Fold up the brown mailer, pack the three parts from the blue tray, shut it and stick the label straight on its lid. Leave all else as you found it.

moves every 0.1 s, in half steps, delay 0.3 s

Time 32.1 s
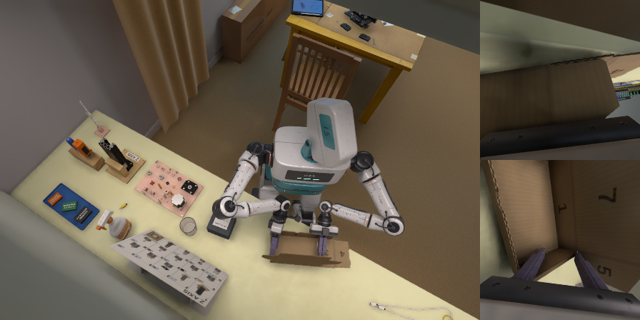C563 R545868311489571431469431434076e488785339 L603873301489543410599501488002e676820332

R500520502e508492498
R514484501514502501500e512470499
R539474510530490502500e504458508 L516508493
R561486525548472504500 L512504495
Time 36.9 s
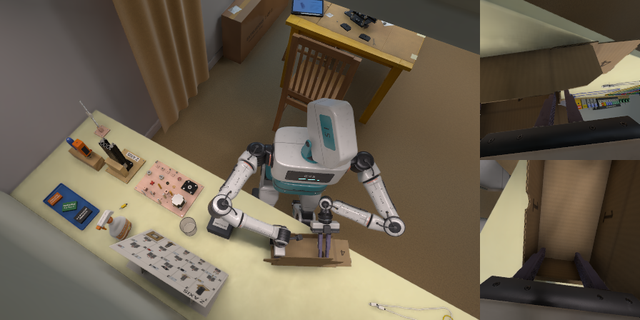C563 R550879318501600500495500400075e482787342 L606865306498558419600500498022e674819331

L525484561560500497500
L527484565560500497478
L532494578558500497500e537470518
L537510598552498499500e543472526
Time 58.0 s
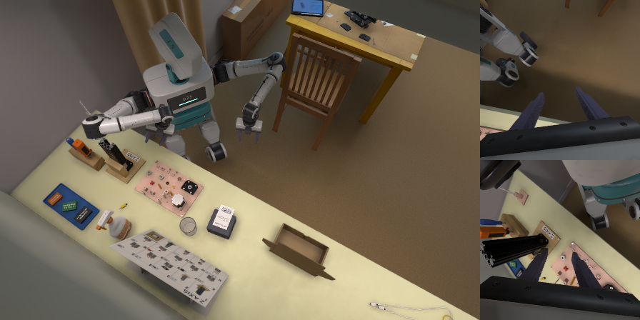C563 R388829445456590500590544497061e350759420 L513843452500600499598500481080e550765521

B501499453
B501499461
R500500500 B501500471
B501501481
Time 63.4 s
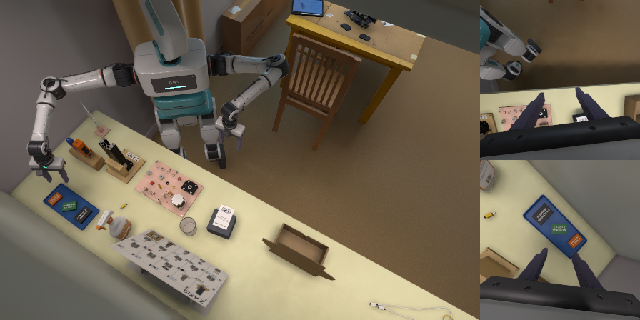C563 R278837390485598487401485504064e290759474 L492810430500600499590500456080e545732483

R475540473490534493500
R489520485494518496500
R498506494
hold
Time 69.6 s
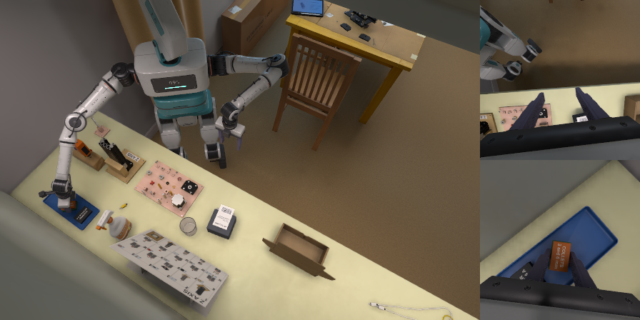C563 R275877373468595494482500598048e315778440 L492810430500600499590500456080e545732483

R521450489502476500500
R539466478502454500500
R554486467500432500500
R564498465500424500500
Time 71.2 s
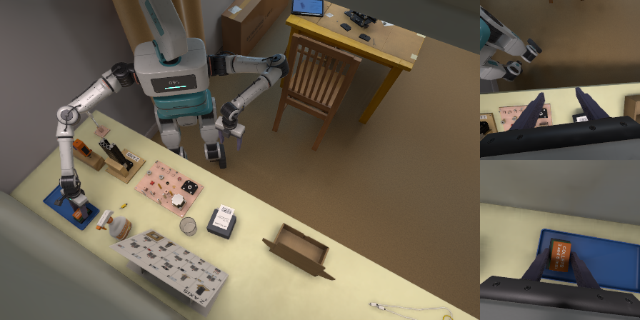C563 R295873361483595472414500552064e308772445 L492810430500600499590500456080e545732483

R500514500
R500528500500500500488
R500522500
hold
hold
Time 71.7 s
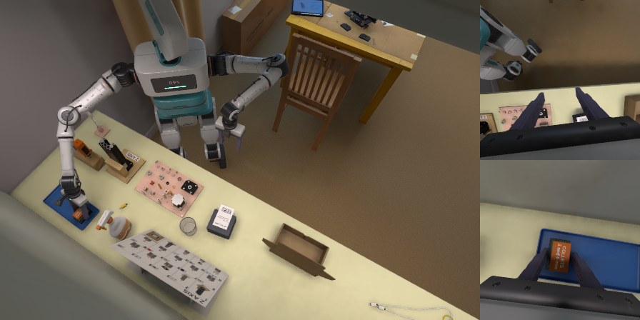C563 R295875361483595473415500552064e309773445 L492810430500600499590500456080e545732483

hold
R500500500500500500497
hold
hold
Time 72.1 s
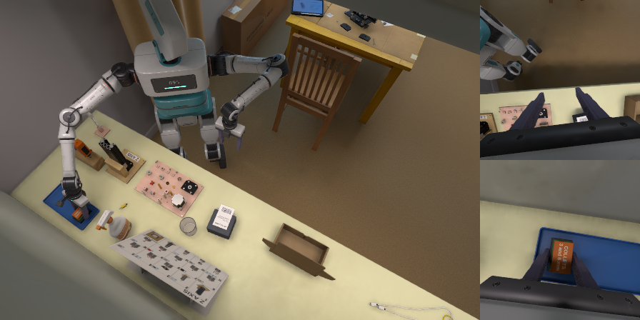C563 R295877361483595472415500552054e310774444 L492810430500600499590500456080e545732483

R500480500
R502456500e487466511
R504428502
R510408507500496500500
R523390515500490500500
R535380520500486500500
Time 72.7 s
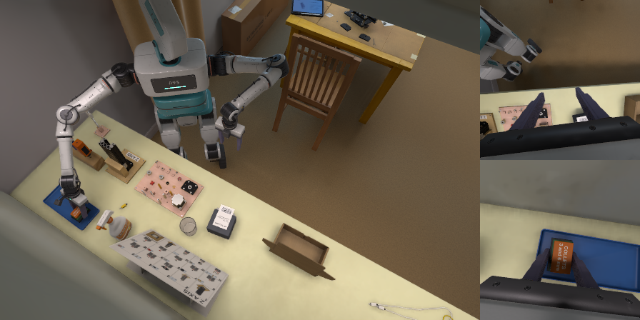C563 R295871361483595472414500552054e308771445 L492810430500600499590500456080e545732483

R549382528500484500500
R562390535502480500500
R580406540502478500500
R598422543502476498500e487480527
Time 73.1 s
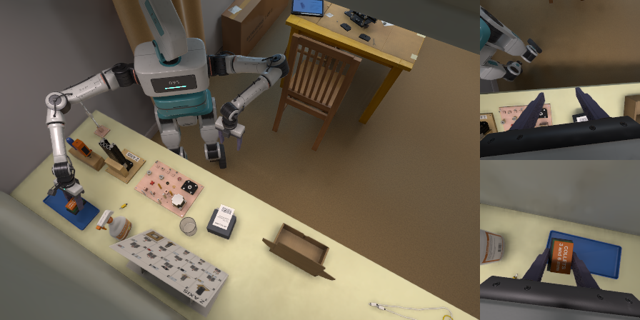C563 R301847365485594470411500545054e300760454 L492810430500600499590500456080e545732483

R610444546500476498500e495482514
R619460550502478500500
R621470552502478500500
R621474554502478498500
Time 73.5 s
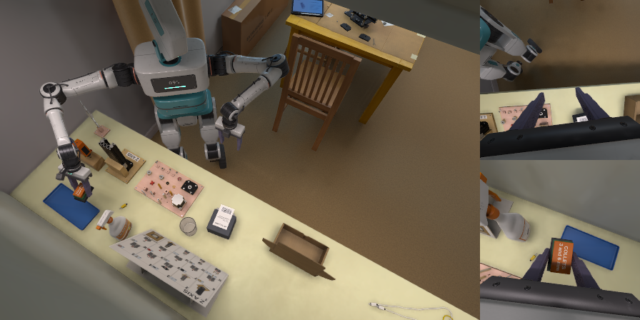C563 R320828374490594468404500529054e295756463 L492810430500600499590500456080e545732483

R617482564502478498500
R614488574500478500500e511484483
R606496585500478500500e513480483
R599500591502478498500
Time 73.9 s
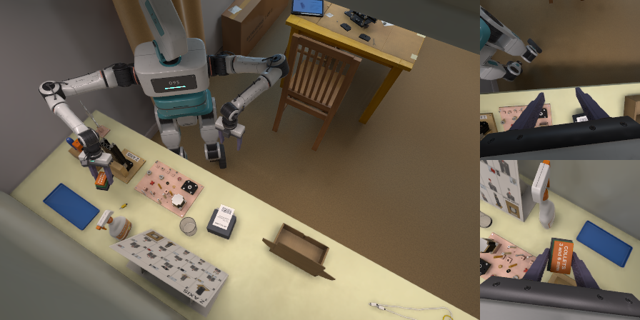C563 R345821386495595468401500514054e296753462 L492810430500600499590500456080e545732483

R589502588502480498500
R578504576502482500500
R561504561502486500500
R544502544502490498500
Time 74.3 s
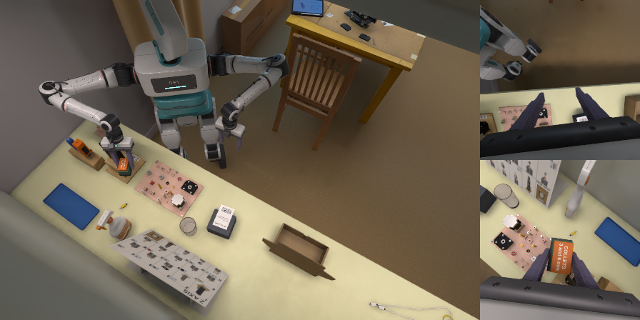C563 R367820405500594467400500497054e298750459 L492810430500600499590500456080e545732483

R523502525502494498500
hold
hold
hold
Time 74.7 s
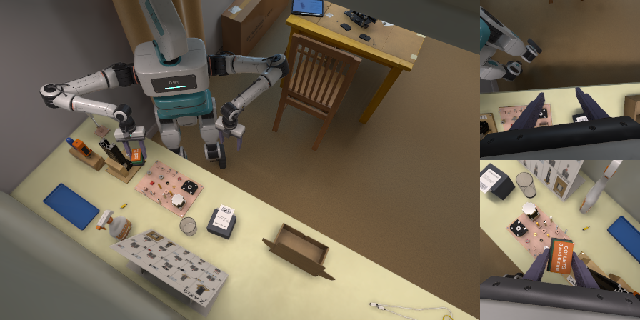C563 R379821417503594467401500488054e303747453 L492810430500600499590500456080e545732483

hold
B500500501
B500500505
B500500514
B500500525
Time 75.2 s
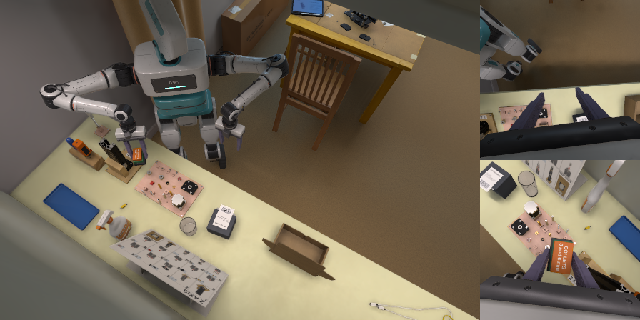C563 R379821417504595468401500488054e303747453 L492810430500600499590500456080e545732483

R502498500 B500500535
L502500502 B500500544
R502498500 B500500553
B500500560
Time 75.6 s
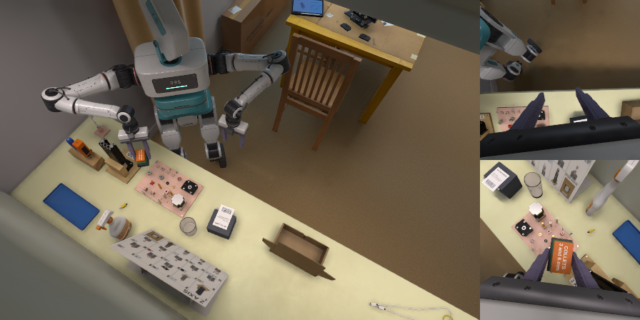C563 R385821415506595468402500482054e306747448 L497810434500600499592500461080e546732488

B500500566
B500500571
B500500575
L502500502 B500500577
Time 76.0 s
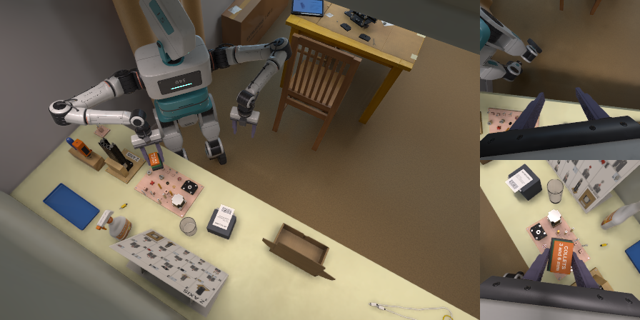C563 R403821411511595470406500466054e319747430 L511810448500600499597500477080e550732509

R502498502 B500500578
B500500578
R500498500 B500500577
B500500573
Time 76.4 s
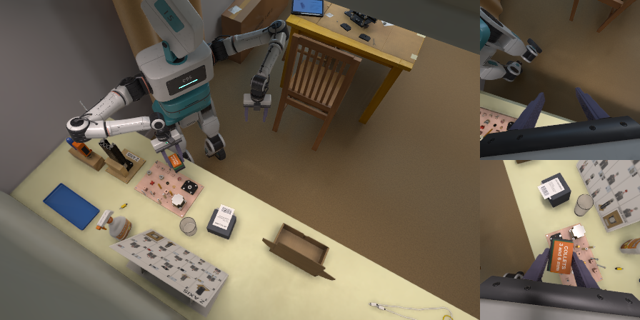C563 R429821410518595473416500445054e343747410 L526810471500600499600500500080e549732538

B500500568
B500500562
L498500498 B500500556
B500500548
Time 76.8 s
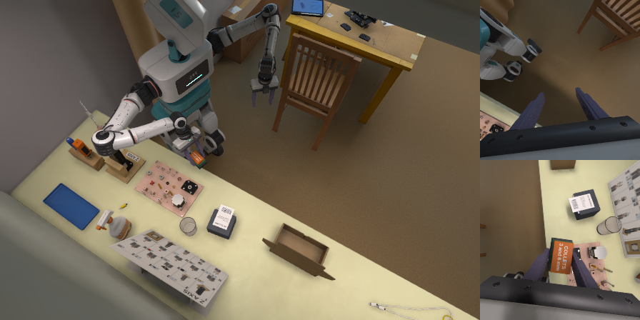C563 R455821415523595478431500427054e371747394 L534810496500600499597500523080e542732568

R498498500 B500500539
B500500530
B500500520
L500500498 B500500509
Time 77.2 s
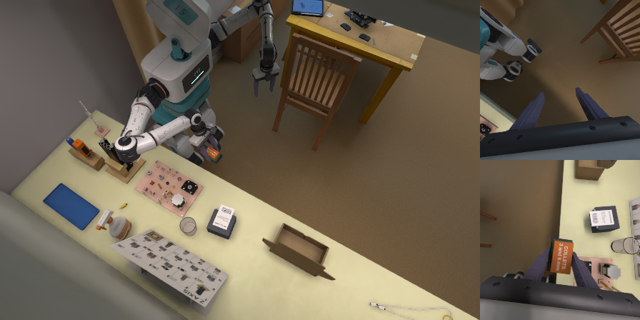C563 R472821422527595482444500417054e394747388 L537810515500600499592500539080e532732588

R498500498 B502500502
B506500500
B511500501
B516500503
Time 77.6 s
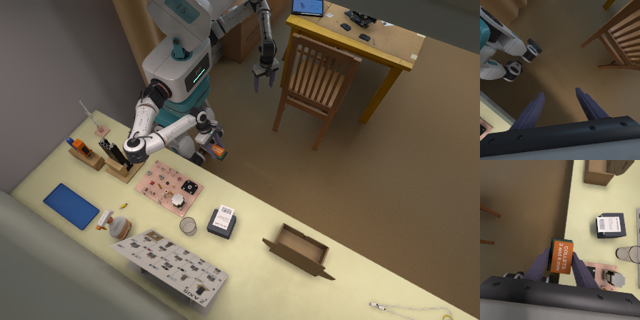C563 R477821424528595483448500414054e402747386 L537810521500600499590500543080e527732595

B521500504
B527500505
B532500506
B536500506
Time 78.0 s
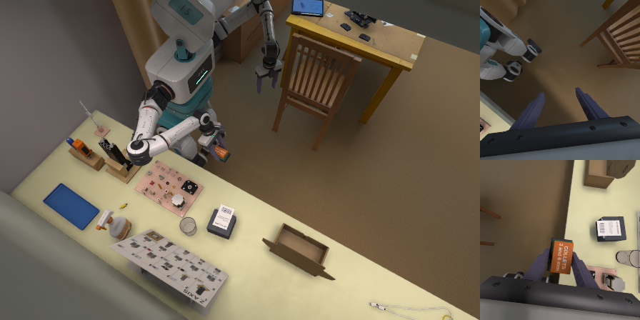C563 R482821422528595483449500414054e406747384 L541810519500600499590500544080e531732593

B540500507
R500498500 B544501508
B549501509
B553500509
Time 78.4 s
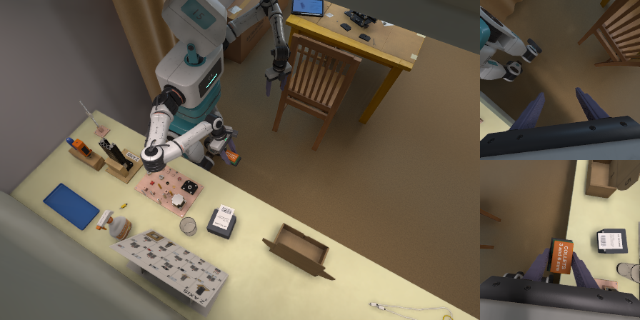C563 R496821416528595484450500413054e420747377 L554810513500600499589500545080e541732588

B556500509
B559501510
B562501511
B565501511
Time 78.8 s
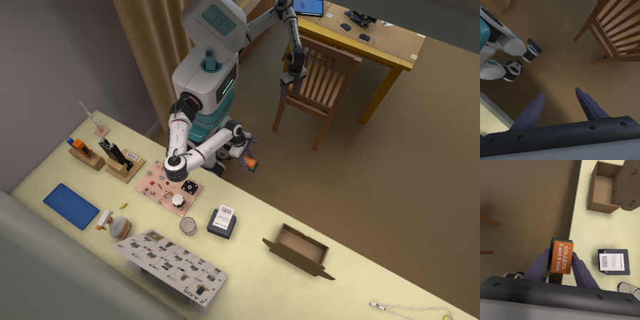C563 R519821407529595485453500412054e443747367 L574810506500600499588500548080e558732581

B567501511
B569501512
B570500513
B571500513
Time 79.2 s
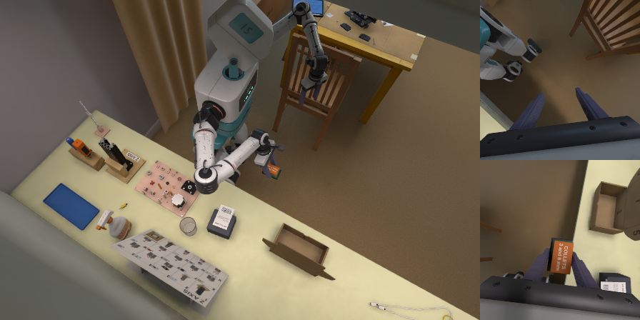C563 R547821397529595486456500410054e472747355 L599810498500600499586500551080e580732573

B572501512
B573501512
B574501513
B573501513
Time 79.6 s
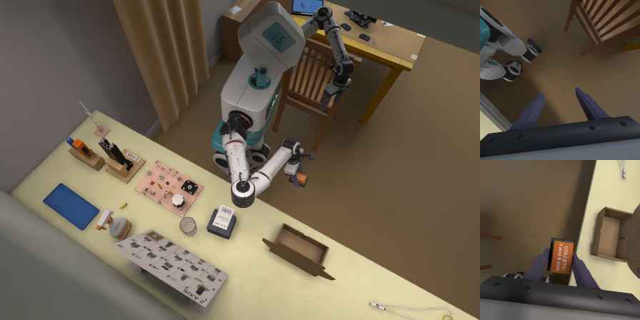C563 R579821387530595487459500409054e506747342 L627810490500600499584500554080e605732564

B572501513
B571501512
B570501512
B568501512
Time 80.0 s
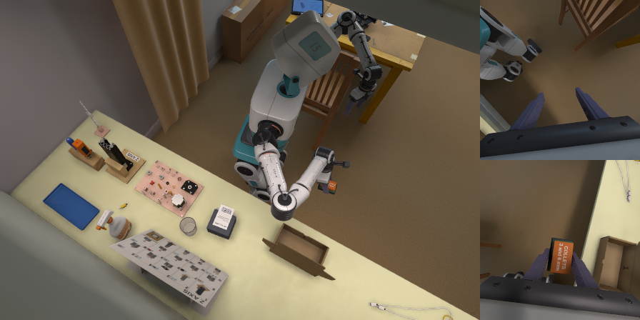C563 R613821378530595488463500407054e541747330 L657810483500600499582500557080e632732556

B566500511
B564500511
B561501511
B558501510
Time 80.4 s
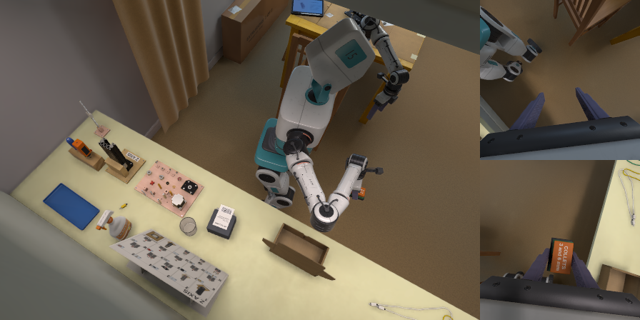C563 R645821371530595489466500406054e576747320 L685810477500600499580500560080e658732549

B554500509
B550500509
B547500508
B543501507
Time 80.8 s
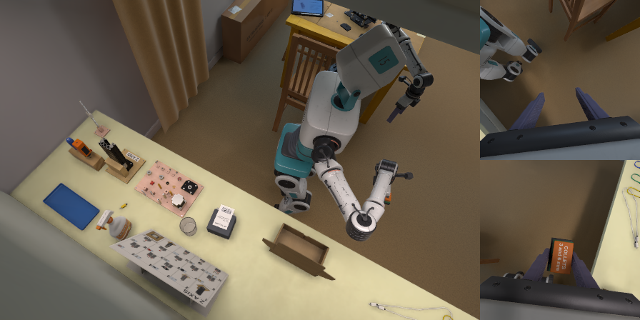C563 R674821365531595490469500405054e606747312 L710810473500600499578500563080e681732544

B538501507
B533500506
B529500505
B524500504
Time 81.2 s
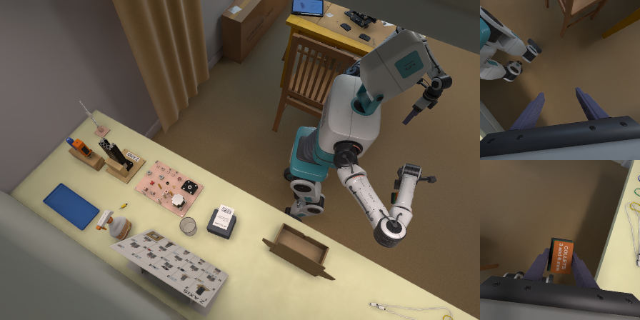C563 R695821362531595491472500404054e630747307 L729810470500600500576500565080e699732540

B519500503
B514500502
B509500502
hold
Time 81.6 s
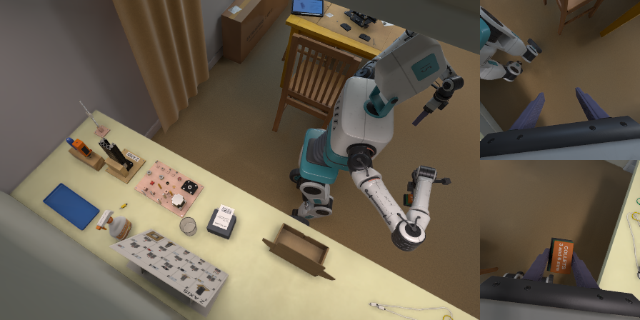C563 R708821360531595491473500404054e645747304 L740810469500600499575500566080e710732538

B500500498
B500500492
B500500486
B500500480
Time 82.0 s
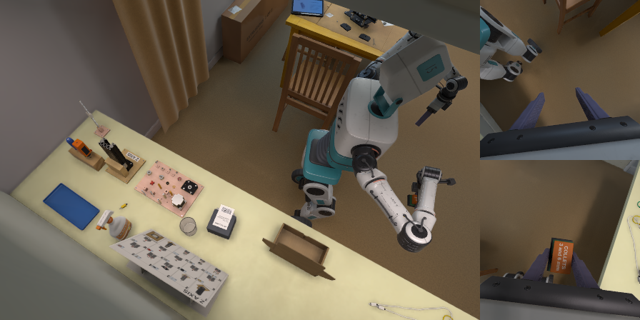C563 R711821359531595491474500404054e650747303 L743810469500600499575500566080e714732538

B500500475
R498498500 B501500470
L500500498 B501500464
L502500498 B500500458
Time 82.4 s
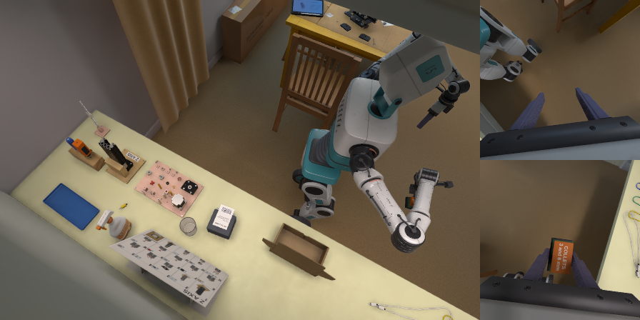C563 R707821356531595490469500405054e644747302 L744810463500600499578500562080e718732534

B500500454
R498498500 B500500449
B500500444
B500500440
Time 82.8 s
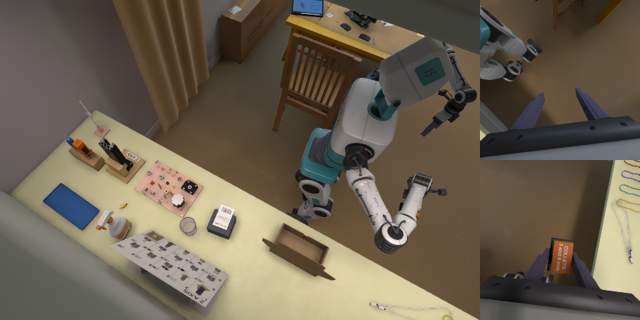C563 R697821347529595486458500409054e630747301 L747810449500600499585500553080e728732524

B500500436
B500500433
B500500429
R498498500 L498500498 B500500426
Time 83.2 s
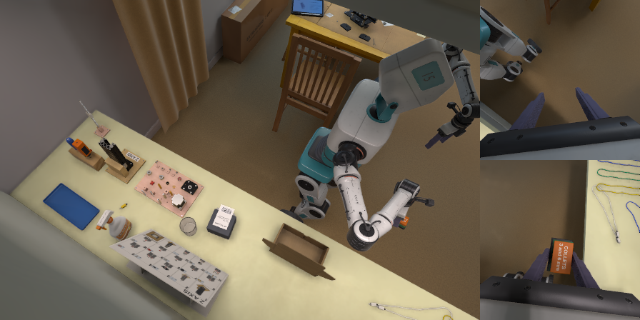C563 R680821337527595481443500418054e606747304 L747810429500600499593500537080e741732507

B500500424
B500500422
B500500419
B500500418
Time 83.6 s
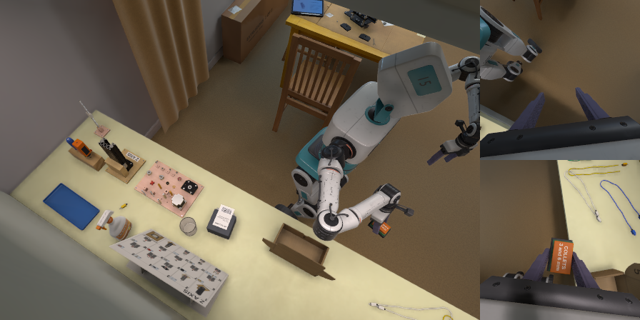C563 R657821329522595476426500433054e578747312 L742810404500600499599500515080e754732481

B500500417
B500500416
B500500416
B500500416
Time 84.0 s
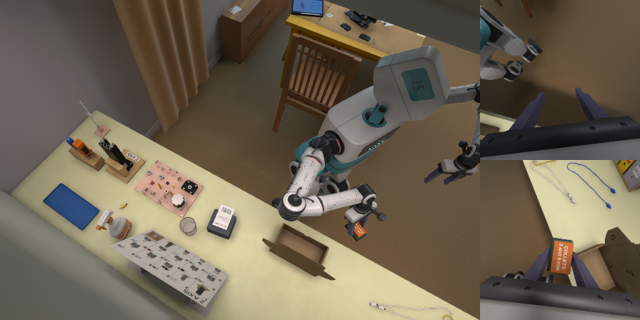C563 R629821326515595471412500453054e549747330 L730810377500600500600500491080e760732450

B500500417
B500500418
B500500419
B500500420
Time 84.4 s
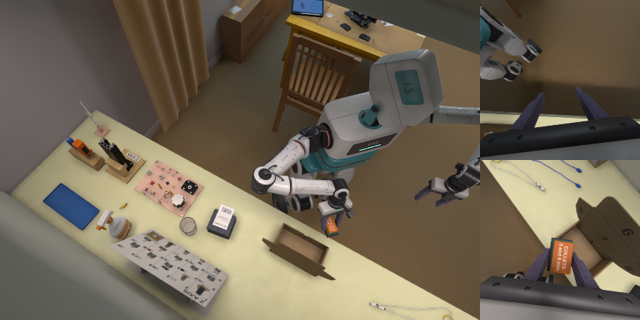C563 R600821331507595468403500478054e524747355 L712810354500600500594500465080e759732416

B500500423
B500500426
B500500428
L502500500 B500500431
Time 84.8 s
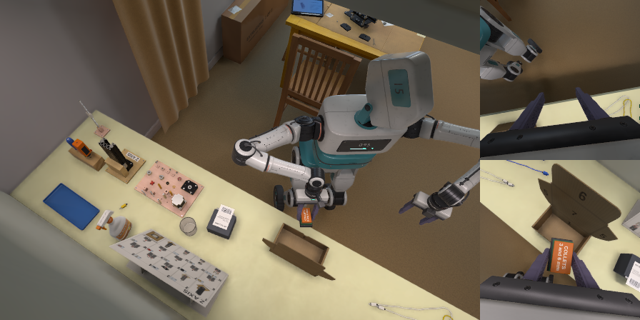C563 R575821342499595467400500502054e507747384 L688810337500600500582500443080e750732385

B500500435
B500500439
B500500444
B500500448
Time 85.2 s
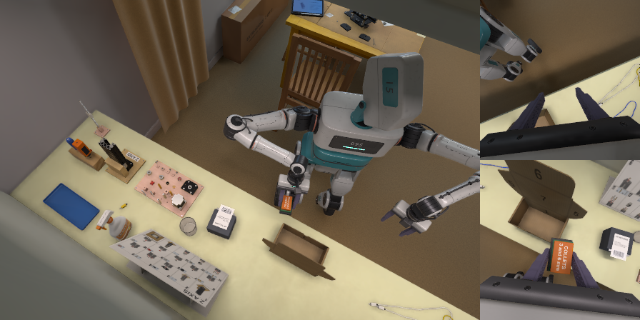C563 R555821356492595468403500524054e498747413 L665810327500600500568500427080e735732360

B500500453
R500498498 B500500457
B500500463
L502500500 B500500468
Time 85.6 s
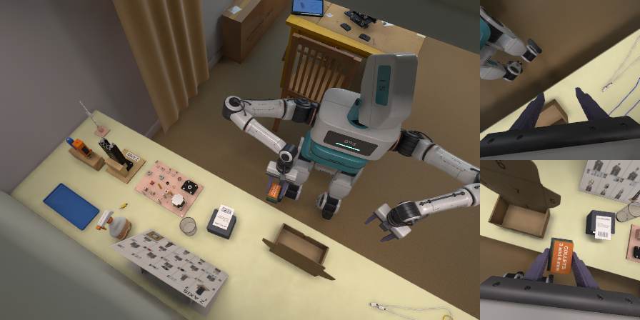C563 R543821371487595470408500540054e496747437 L646810323500600500554500416080e720732343

R502500500 B500500474
B500500479
B500500485
R500498498 L502500500 B500500491
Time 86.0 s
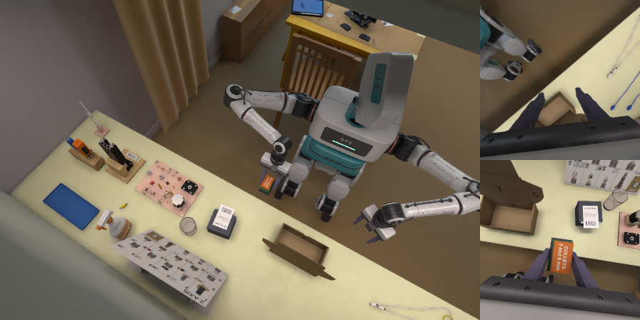C563 R536821381484595472413500550054e497747453 L633810322500600500545500411080e709732333

B500500496
hold
hold
hold
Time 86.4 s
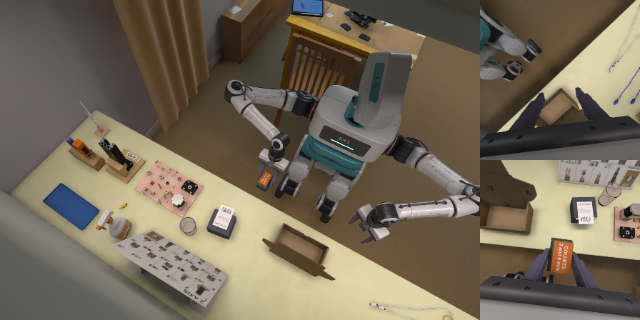C563 R534821384483595473415500553054e498747459 L629810322499600500541500409080e704732330

R500506500e500508500 L500508500e500508500
R500518500e500520500 L500520500e500520500
R500532500e500532500 L500534500e500534500
R500544500e500540500 L500544500e500542500
R500552500e500548498 L500552500e500546498
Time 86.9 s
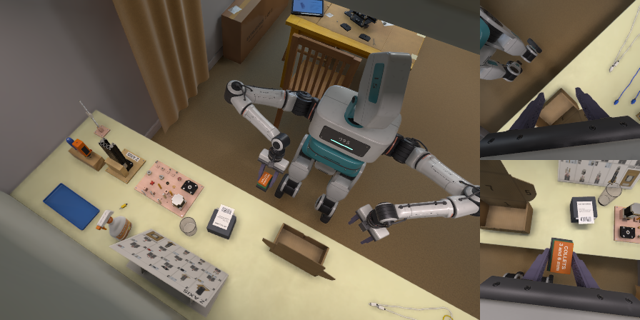C563 R534823384483595473416500554054e498748459 L629812322499600500541500409080e704733330

R500546500e500544500 L500548500e500544498
R500542500e500542500 L500544500e500542500
R500538502e500542502 L500540500e500542500
R500538502e500540502 L500538500e500540500
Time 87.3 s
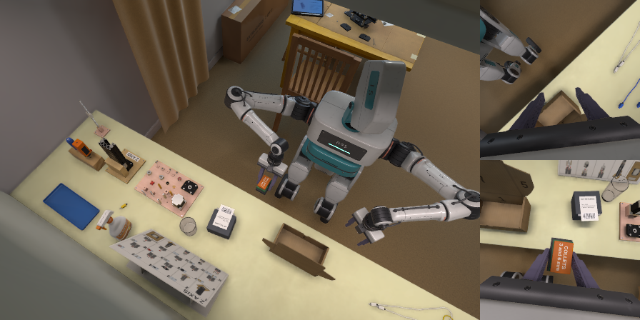C563 R534833384483595473416500553054e498756459 L629822322499600500541500409080e703742329

R500536500e500538500 L500538500e500538500
R500536500e500538500 L500538500e500538500
R500536500e500538500 L500538500e500538500
R500536500e500538500 L500538500e500538500
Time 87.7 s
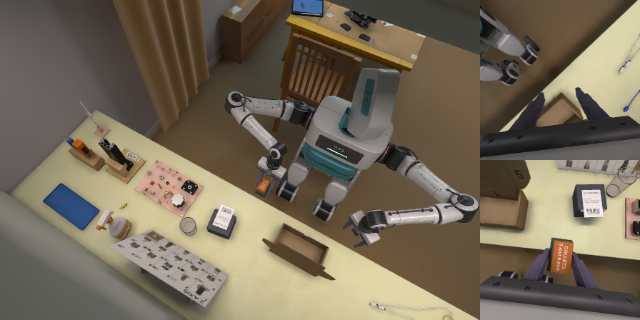C563 R534842384483595473416500554054e497766459 L629831322499600500541500409080e703751329

R500536500e500536500 L500536500e500538500
R500530500e500534502 L500532500e500536502
R502520500e502528502 L500522500e502530504
hold
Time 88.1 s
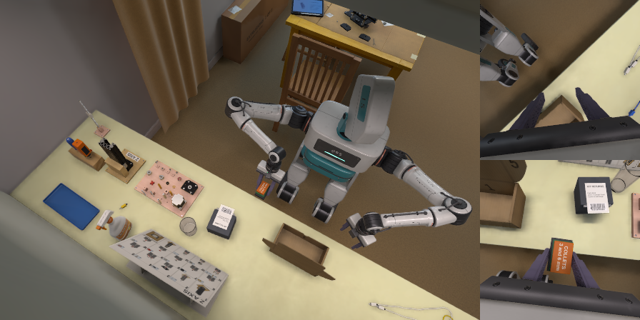C563 R534850384483595473416500554054e497774459 L629839322499600500541500409080e703759329

hold
hold
hold
hold
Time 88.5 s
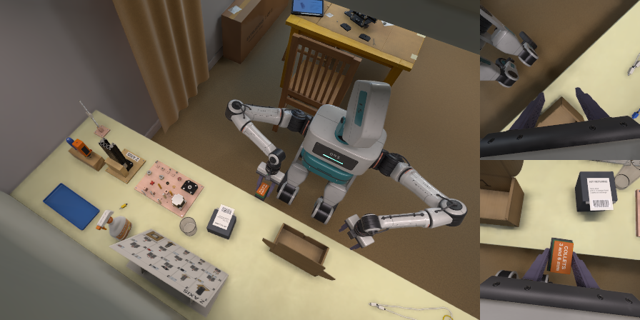C563 R534854384482595473416500554054e498780460 L629843322499600500541500409080e704765330

R511498483
R524498463
R537496442500498500500
R546496428
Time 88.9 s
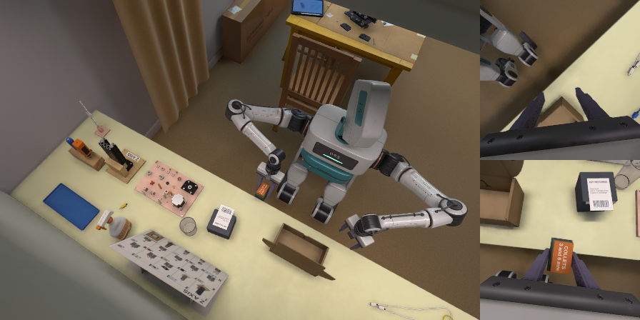C563 R534854384483595473416500554054e498780459 L629843322499600500541500409080e704765330

R558494415
R563494407498498500500e542478384
R565494401498496500500e550484389
R565494401e557490397
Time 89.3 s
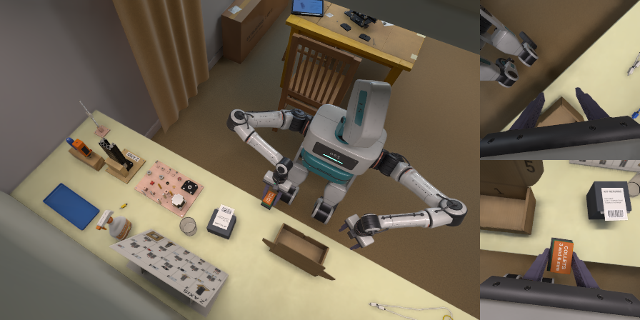C563 R543854370483595473415500553054e500776442 L629843322499600500541500409080e703765330

R567494400e563496405
R565492401498498500500e568502412
R565494401498496500500e570508420
R563496399e574512426
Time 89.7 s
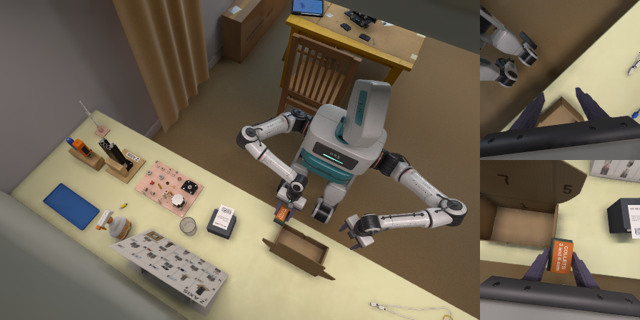C563 R558852349483595473414499552054e512772417 L629843322499600500541500409080e703765330

R557508399e577522432
R547526405498498500500e573534440
R523562437e548542460
R500592468496498500500e517552479
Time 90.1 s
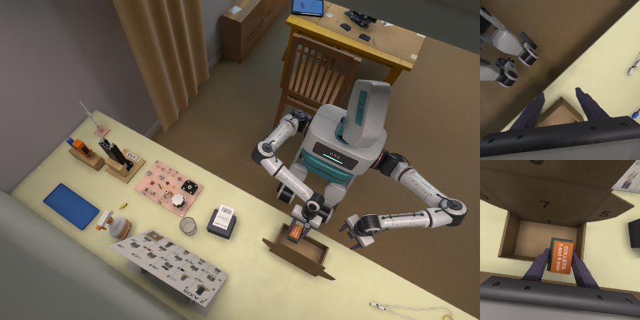C563 R573852327483595473414499550054e528774398 L629843322499600500541500409080e703765330

R491592488 L500500502
R492574496
R496548500
R498530500500500500512
